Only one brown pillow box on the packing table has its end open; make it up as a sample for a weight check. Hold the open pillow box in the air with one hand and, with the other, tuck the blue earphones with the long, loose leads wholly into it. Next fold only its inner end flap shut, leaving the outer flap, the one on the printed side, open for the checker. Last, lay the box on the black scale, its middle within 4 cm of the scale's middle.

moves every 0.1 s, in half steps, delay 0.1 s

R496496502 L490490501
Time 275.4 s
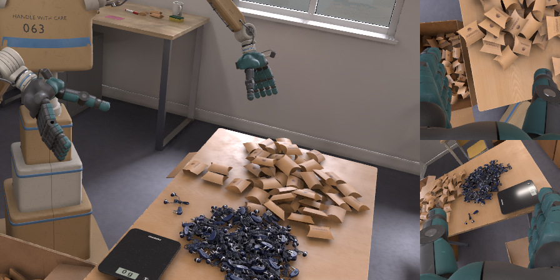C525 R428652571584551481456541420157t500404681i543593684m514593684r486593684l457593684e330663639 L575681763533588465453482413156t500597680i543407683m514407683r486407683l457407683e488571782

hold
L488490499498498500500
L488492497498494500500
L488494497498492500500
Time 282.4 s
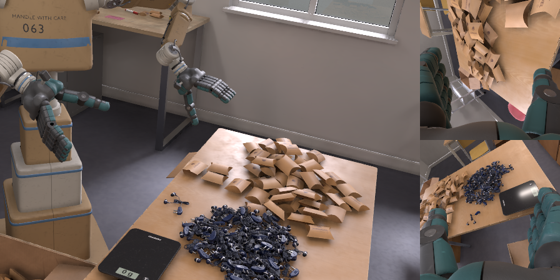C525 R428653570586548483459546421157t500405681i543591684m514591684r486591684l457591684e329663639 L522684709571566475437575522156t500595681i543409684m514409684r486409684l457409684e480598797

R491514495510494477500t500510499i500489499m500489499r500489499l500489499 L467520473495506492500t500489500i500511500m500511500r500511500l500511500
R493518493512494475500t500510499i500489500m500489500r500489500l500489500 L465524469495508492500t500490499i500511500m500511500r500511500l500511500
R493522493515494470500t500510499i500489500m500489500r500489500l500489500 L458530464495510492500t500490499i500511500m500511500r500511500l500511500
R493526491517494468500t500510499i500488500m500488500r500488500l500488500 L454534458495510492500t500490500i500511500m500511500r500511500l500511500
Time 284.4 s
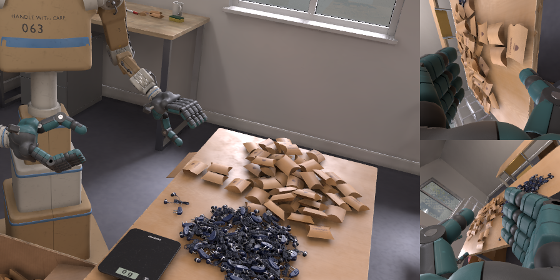C525 R425664566600500503502576435052t500458680i543535684m514535684r486535684l457535684e317664637 L502702689574554459452584526109t500569680i543434684m514434684r486434684l457434684e419662791

Rt500502500i500501500m500501500r500501500l500501500
R496498500 L498498500
R496506502t500501500e502508496 L498506500e504512496
R496520502e502524498 L496522502e504528496
R498536502e504538498 L496536502e504540496
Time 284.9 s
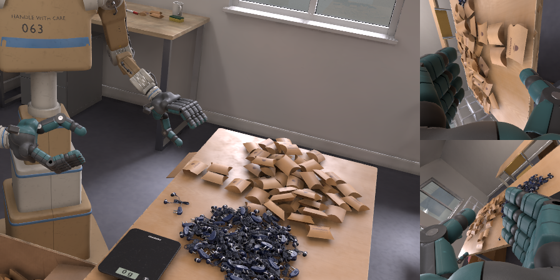C525 R425665566600500503502576435051t500460680i543536684m514536684r486536684l457536684e317665637 L502702689574554459453584526109t500569680i543434684m514434684r486434684l457434684e419663791

R498546500e504542496 L498546502e501546494
R498550500e504542496 L498550500e499548492
R496546500e504542498 L498546500e499546494
R496540502e502540498 L496538500e504544496
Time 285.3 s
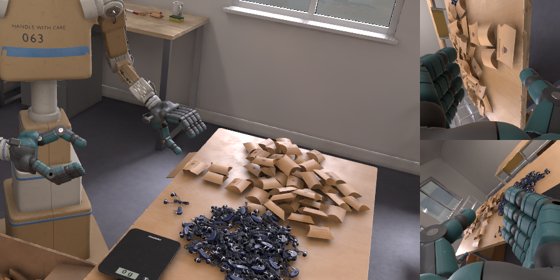C525 R425676566600500503502576435051t500460680i543536684m514536684r486536684l457536684e318674637 L502713689574554460452584526109t500569680i543434684m514434684r486434684l457434684e418672791

R496536502e502540498 L496536502e506542497
R498538502e502540496 L498538502e506542495
R498538500e504540496 L498540502e506542495
R498534500e502540496 L498534500e508542497
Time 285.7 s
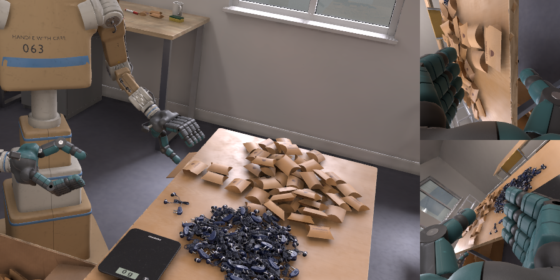C525 R425685566600500503502576435051t500460680i543536684m514536684r486536684l457536684e317684637 L502722689574554459452584526109t500569680i543434684m514434684r486434684l457434684e418681791

R496522500e500540496 L498522500e514538501
L498508500
R498498502
hold
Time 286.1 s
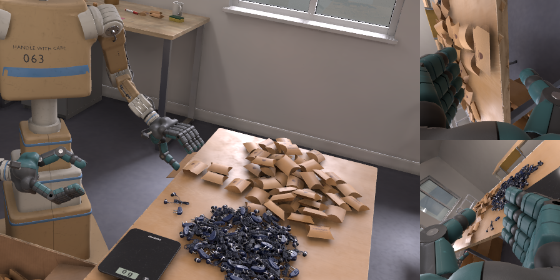C525 R425691566600500503502576436051t500460680i543536684m514536684r486536684l457536684e317692636 L502728689574554460452584526109t500569680i543434684m514434684r486434684l457434684e419688791

hold
hold
L505510491500498500500
L513524485
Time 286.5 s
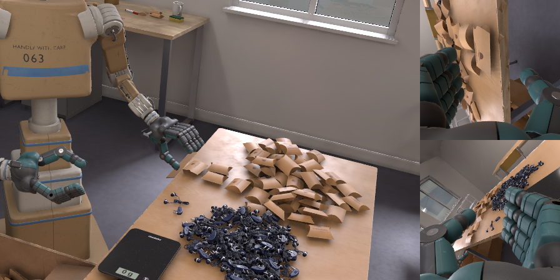C525 R425691566600500503502576435051t500460680i543536684m514536684r486536684l457536684e317692637 L502728689574554460452584526109t500569680i543434684m514434684r486434684l457434684e419688791

L516530482500498500500
L515530485
L509528489
L503524494
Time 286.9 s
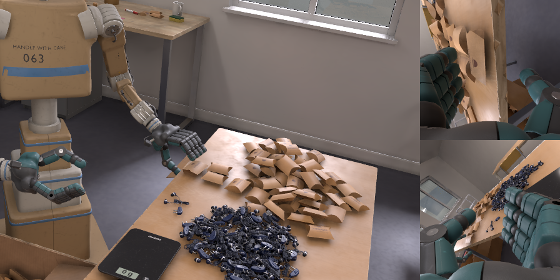C525 R425691566600500503502576435051t500460680i543536684m514536684r486536684l457536684e317692637 L506736685574554461452584525109t500569680i543434684m514434684r486434684l457434684e420692784

L500512498
L498502500
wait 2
L498498500
L498502500
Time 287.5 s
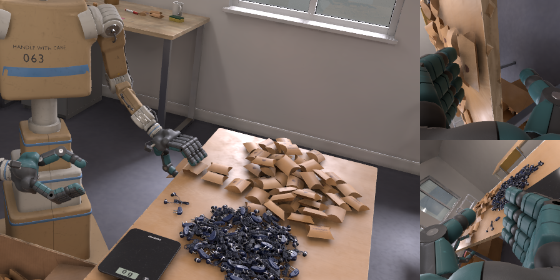C525 R425691566600500503502576435051t500460680i543536684m514536684r486536684l457536684e317692637 L506739684574554461452584525109t500569680i543434684m514434684r486434684l457434684e420692784

L498506502
L498508502500498500500
L498508502
L498508500
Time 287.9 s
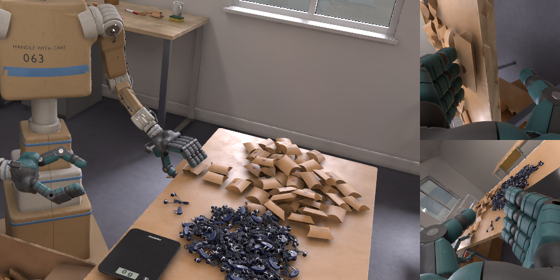C525 R425691566600500503502576435051t500460680i543536684m514536684r486536684l457536684e317692637 L506740684574554461452584525109t500569680i543434684m514434684r486434684l457434684e419693783

L498496500
L498492502
hold
hold
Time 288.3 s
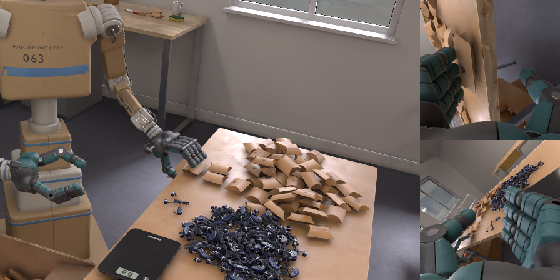C525 R425691566600500503502576435051t500460680i543536684m514536684r486536684l457536684e317692637 L506740684574554461452584525110t500569680i543433684m514433684r486433684l457433684e419693783

hold
hold
L496498498
L489498491500498500500
L482500484500496500500
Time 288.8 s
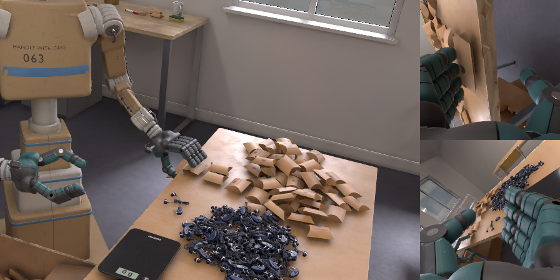C525 R425691566600500503502576435051t500460680i543536684m514536684r486536684l457536684e317692637 L506740684574554461452584525110t500569680i543433684m514433684r486433684l457433684e419693782

L480500480500494500500
L480498480500494500500i500501500m500501500r500501500
L480498480502494502500
L480500482502494502500
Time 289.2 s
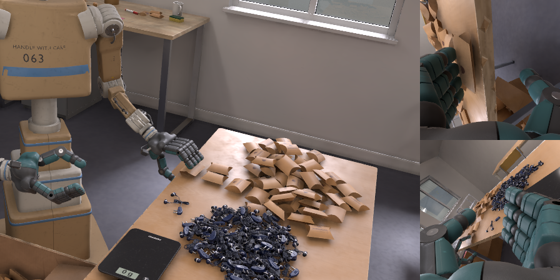C525 R425691566600500503502576435051t500460680i543536684m514536684r486536684l457536684e317692637 L502741679576554464451584523110t500569680i543433684m514433684r486433684l457433684e410698774

L480500480500494500500m500502500
L480500480500494500500i500502500r500502500
L478500480500494500500
L478500482502494500500
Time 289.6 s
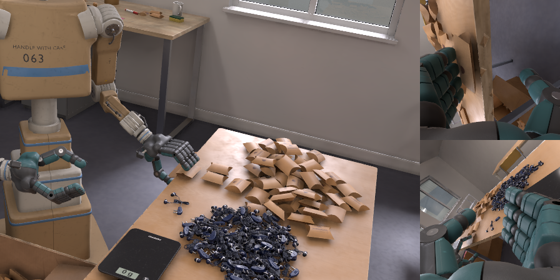C525 R425691566600500503502576435051t500460680i543536684m514536684r486536684l457536684e317692637 L498741675577554468450584521110t500569680i543433683m514433683r486433683l457433683e405700768

L480500482502494502500i500502500r500502500
L482500482500494502500
L489500489
Li500503500m500503500r500503500
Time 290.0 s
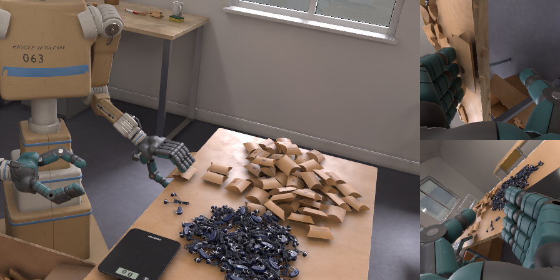C525 R425691566600500503502576435051t500460680i543536684m514536684r486536684l457536684e317692637 L494741671579555472449584518110t500569680i543433683m514433683r486433683l457433683e397701759

hold
hold
L500476500502500504500t500497500i500501500m500501500r500501500l500504500
L502454500503500508500t500491500l500509500
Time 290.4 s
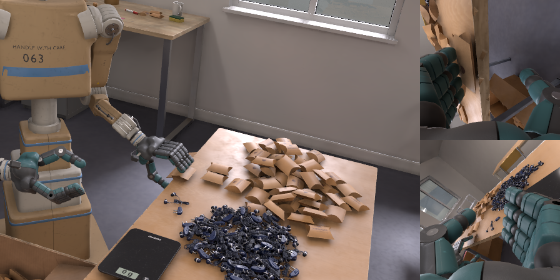C525 R425691566600500503502576435051t500460680i543536684m514536684r486536684l457536684e317692637 L494740671579555472448584518109t500569680i543434683m514434683r486434683l457434683e397701759

L506454495505500516500t500488500i500499500m500499500r500499500l500512500
L507468491508500523500t500488500i500499500m500499500r500499500l500512500
L511474487511500527500t500495500l500512500
L513478487511500531500t500495500l500512500
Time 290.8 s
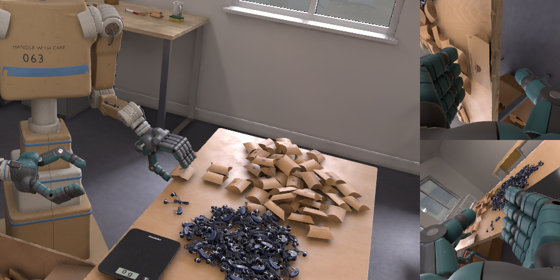C525 R425691566600500503502576435051t500460680i543536684m514536684r486536684l457536684e317692637 L495732669571566475438575522097t500559680i543436683m514436683r486436683l457436683e406703758

L513480487511500533500t500496500l500512500
L513480487513500533500
L513480487513500535500t500498500i500501500m500501500r500501500l500501500
L513480489513500535500t500491499i500505500m500505500r500505500l500505500
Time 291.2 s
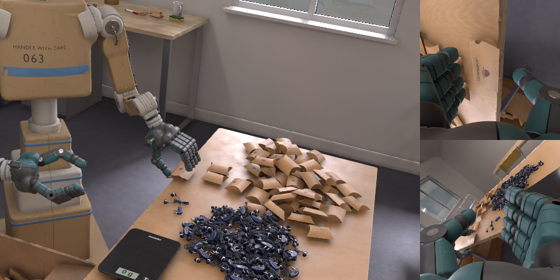C525 R425691566600500503502576435051t500460680i543536684m514536684r486536684l457536684e317692637 L497729666552583481422555528093t500556680i543437684m514437684r486437684l457437684e435701754

L515480489513500535500t500498500
L515480489511500535500i500509500m500509500r500509500l500509500
L515480487511500535500t500497500i500502500m500502500r500502500l500502500
L513480487513500533500t500488499i500505500m500505500r500505500l500505500
